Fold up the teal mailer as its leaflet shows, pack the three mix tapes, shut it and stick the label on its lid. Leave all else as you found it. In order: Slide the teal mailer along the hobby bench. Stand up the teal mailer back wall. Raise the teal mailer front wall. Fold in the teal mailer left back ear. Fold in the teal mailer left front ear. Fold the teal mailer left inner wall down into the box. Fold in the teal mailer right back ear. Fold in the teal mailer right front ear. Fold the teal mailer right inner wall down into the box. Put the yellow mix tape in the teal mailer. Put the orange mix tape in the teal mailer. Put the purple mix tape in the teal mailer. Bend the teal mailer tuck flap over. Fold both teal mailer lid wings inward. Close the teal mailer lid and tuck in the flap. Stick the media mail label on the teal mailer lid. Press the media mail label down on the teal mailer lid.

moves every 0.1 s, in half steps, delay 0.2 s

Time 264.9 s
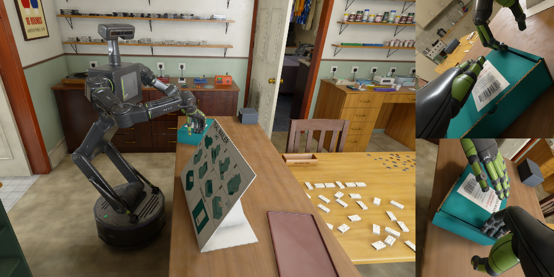C526 R486641555495600491544510590044t515516624i521575625m504575623r487578621l472580609e413603508 L480647594520597487418524552029t555396574i527356597m504347602r482355597l460378585e455637683

Ri500504500m499504504
hold
Ri500504501m499505505
Rm499506505 L498498497
Rm499507505
Ri500504500m499507505
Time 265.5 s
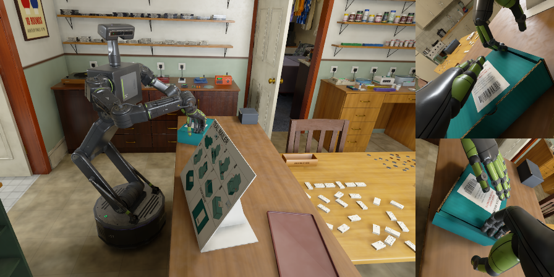C526 R486641554496600492543509590045t515516624i521577625m504575623r487578621l472580609e413603508 L480646594520597487418524552029t555396574i527356597m504347602r482355597l460378585e455637683

Ri500504500m499507505 L500500500
Rm499508505
Rm499508505 L502508499
Rm499509505 L502524496
R496530493i501504500 L504538495
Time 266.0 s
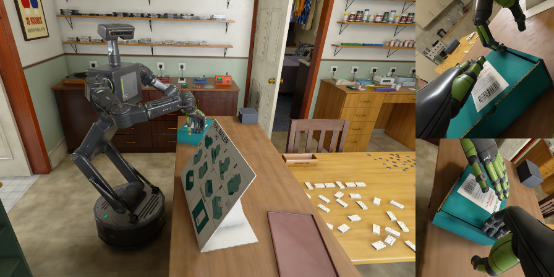C526 R486640554496600492543509590046t515516624i521578625m504576624r487578621l472580609e413603508 L480647594520597487418524552029t555396574i527356597m504347602r482355597l460378585e455637683

Rm499510505 L504542495
L499534498
Rm499511505 L488518503
Rm499511505 L479510508r500501501
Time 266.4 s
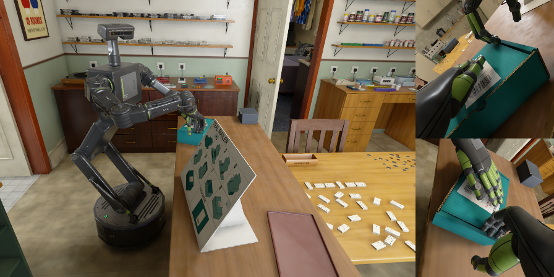C526 R486640554496600492543509590047t515516624i521579625m504576624r487578621l472580609e413603508 L480654593521597487418525552031t555396574i527356596m504344599r482354596l460378585e452640684

Ri500501500 L476508510i500501501m500504504r500502502
L479508508m500504505
Ri499499501 L489506504i500502501m501505506r500502503
Rm499512505 Lm501504505r500503503
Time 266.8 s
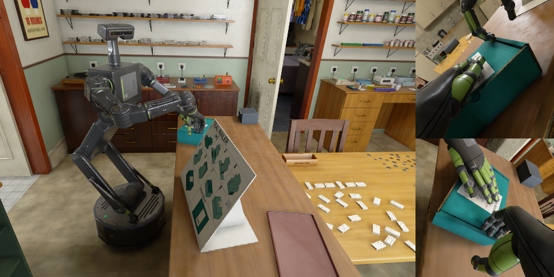C526 R486640554496600492544509590047t515516624i522580625m504576625r487578621l472580609e413603508 L476655595522597486418526552032t555396574i527355595m504344598r482354595l460378585e450642686

L498506501i500502502m501506507r501503504
Ri499498500m499513505 Li500501501m501506507
L490506503m501507508r501503504
Ri499497499 L476508510i499502502m501507508r500503503
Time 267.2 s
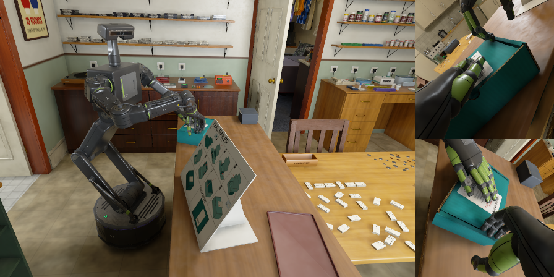C526 R486640554496600492544509590047t515516624i521580626m504576625r487578621l472580609e413603508 L476655595522597486418526552031t555396574i527356595m504344599r482354596l460378585e450642686

Rm499514504 L464508514i500501501m500508508e495504512
L461508516i500500501m500508509
Ri501501500m499515504 L461508516r500503503
L459510517
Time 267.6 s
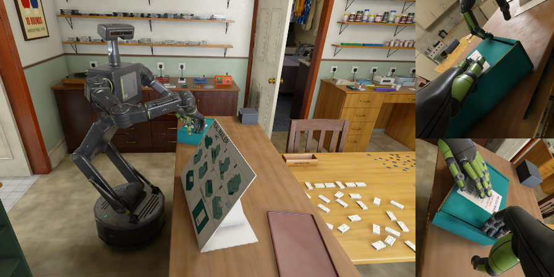C526 R486640554496600492544509590046t515516624i520577625m504576625r487578621l472580609e413603508 L470655597522596486419527552030t555396574i527356596m504346600r482355597l460378585e449643688

Rm499515504 L459510517m501508509
L459510517
Rm498515504 L465508507m501509509r501503503
Rm498515504 L476508486
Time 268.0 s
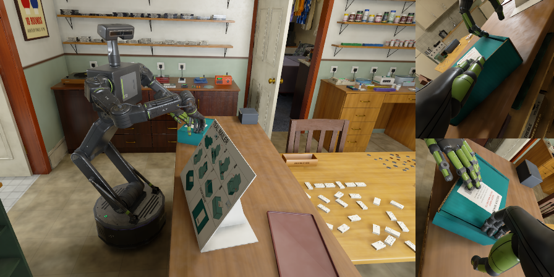C526 R486640554496600492544509590047t515516624i521578625m504577625r487578621l472580609e413603508 L462655601523596486419527552030t555396574i527356596m504345601r482355597l460378585e446645690

L493508472m501509509r501503503
Rm499515504 L516508472r501503504
L533508478
Rm499515504 L544510481m504508508r501502502e516484495
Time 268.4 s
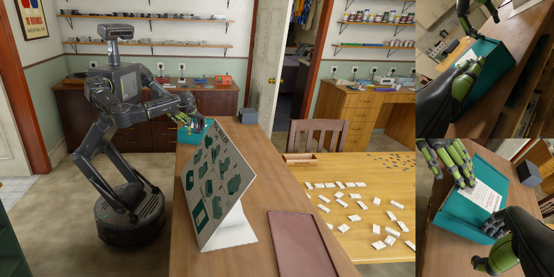C526 R486640554497600492544509589047t515516624i521578625m504578625r487578621l472580609e413603508 L460655597523596486418527551029t555396574i527356597m502347602r482357599l460378585e446646685

L547510482r500500501e518484494
L548510483r500499500
L545510483r500499499
L546510484
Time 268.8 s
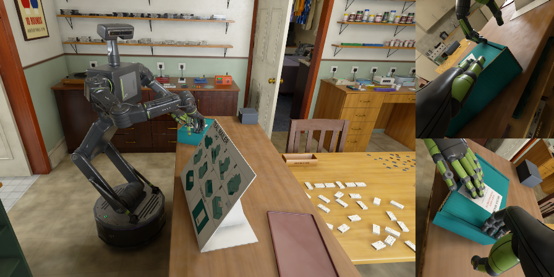C526 R486640554497600492544509589047t515516624i521578625m504578625r487578621l472580609e413603508 L468655593524596485419528552029t555396574i527356597m506348603r483356599l460378585e449644683

Rm500514504 L546510484
L545510483m499507507r499499498
L540510486
Lm498506507r499498497
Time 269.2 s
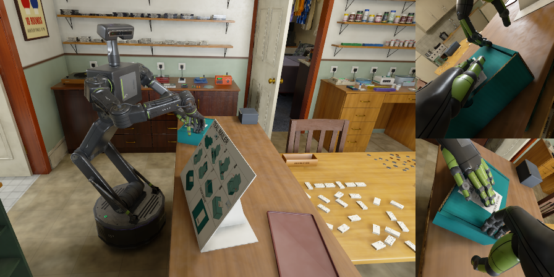C526 R486640554497600492544509589047t515516624i521578625m504578625r487578621l472580609e413603508 L477654590524596485419528552029t555396574i527356597m506348603r483357600l460378585e451642681

L511512498
Lm498505506r499498496
Lm499505505r499498496
R500518496 L505498501m498505505r499497495
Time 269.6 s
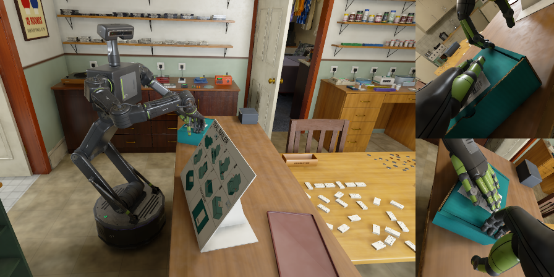C526 R486640554497600492544509589047t515516624i521578625m504578625r487578621l472580609e413603508 L479654588524596485419528552029t555396574i527356597m505348604r483357600l460378585e452642680

R501486497m499513504 L503466505m498504505r499497495e521476492
R494460494498506504500t500495500i500505500m499518503r500505500l501504500 L505444520501502506500
R481444488503514498500m499511500 L506442545498504501500m500499499r500498497
R466442478509520492500t500490500i500510500m500501497r500510500l501507500 L502454566498506497500m501495494
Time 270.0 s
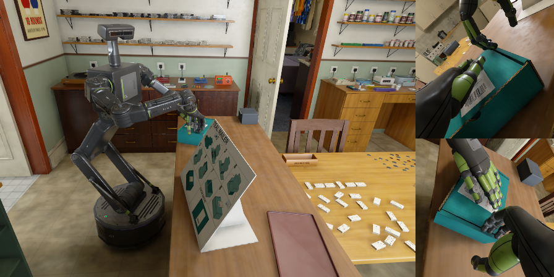C526 R486637553494599491545510589055t515515624i521579625m503592629r487580621l472581609e413601507 L480648590521597486419525552027t555396574i527356597m503351608r482357600l460378585e454638681

R458446472513524487500t500492500m501495497 L500460579497506495500m501496494
R456452468514526489500t500488500i500511500m501501498r500511500l500508498 L504466581495508496500
R459456466514526489500 L509470583495508496500m500501500
R461460465516528488500t500491500i500509500m500507499r501509500l499508497 L513472581497508495500m500497496
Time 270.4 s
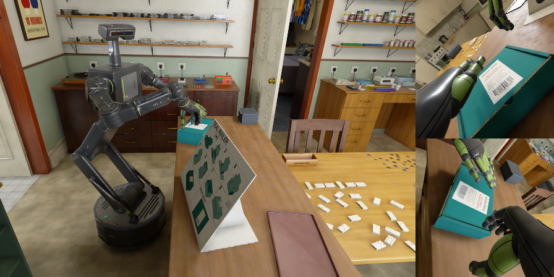C526 R479627548500600499558501581069t515506624i521588625m504592626r487589621l473588609e404599500 L481640603523596483422529555028t555396574i527356597m504349606r482357601l460378585e454635692

R461458465516528488500t500492500i500508500m500507499r501508500l500507497 L513470581496508493500
R466464474513522490500i500505500l500505498 L509470583494506494500r500497497
R481482488 L509470583494506494500e447442599
Rl500501500 L508476565495506496500r500497496
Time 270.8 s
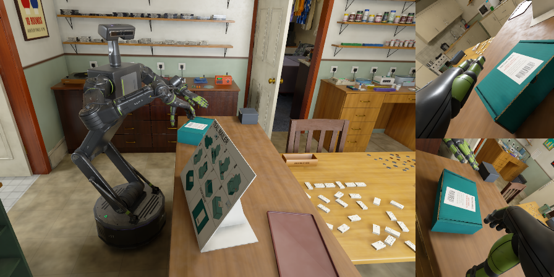C526 R471617540511599510574485566093t515493624i521601625m504601625r488601621l473598605e384598491 L484633623527594478427535559028t555396574i527356597m504350606r482357600l460378585e445626719

Rl499502499 L504488535r500498497
Lr500500499
R499498498 L500498500m500501500r500501501
Lm500497496r500501501
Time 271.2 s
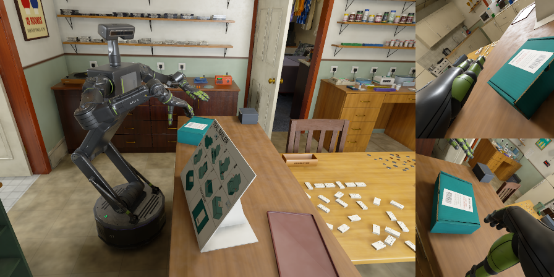C526 R470617540511599510574485566094t515492624i521601625m504601625r488602621l472599605e383598491 L486630631528593475429537560028t555396574i527356597m504350606r482354596l460378585e439619729

hold
hold
hold
R498498504 L497498502
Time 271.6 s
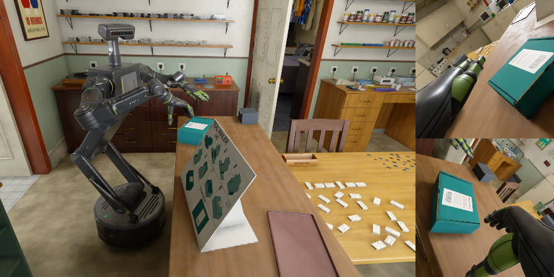C526 R470617540511599510574485566094t515492624i521601625m504601625r488602621l472598606e383598491 L486630631528593475429537560028t555396574i527356597m504350607r482355597l460378585e439619729

L497498502
hold
hold
hold
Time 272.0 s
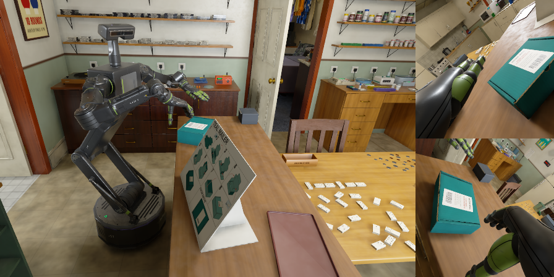C526 R470617540511599510574485566094t515492624i521601625m504601625r488602621l472598606e383598491 L486630631528593475429537560028t555396574i527356597m504350606r482355597l460378585e439619729

hold
hold
hold
hold
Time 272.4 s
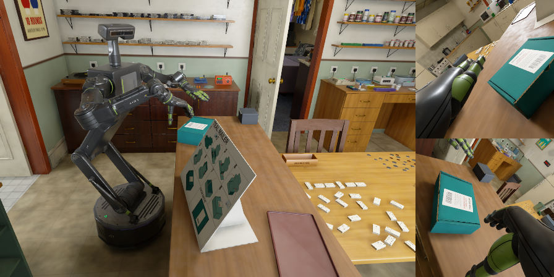C526 R470617540511599510574485566094t515492624i521601625m504601625r488602621l472598606e383598491 L486630631528593475429537560028t555396574i527356597m504350606r482355597l460378585e439619729

hold
hold
hold
hold
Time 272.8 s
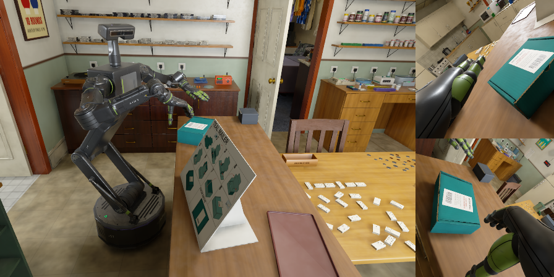C526 R470617540511599510574485566094t515492624i521601625m504601625r488602621l472598606e383598491 L486630631528593475429537560028t555396574i527356597m504350606r482355597l460378585e439619729

done
